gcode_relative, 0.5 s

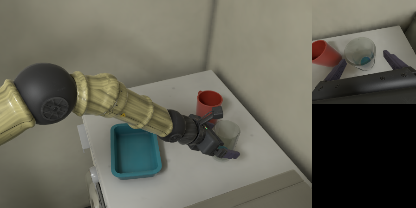R 724 -447 75, 61 -49 -62, -63 -78 0, 110. Camera 126 -511 719, 68 31 -66, 42 -91 0

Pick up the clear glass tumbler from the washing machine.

G91 G1 X13.2 Y-11.3 Z-13.3 A0.1 B-0.4 C0.1 S110.0
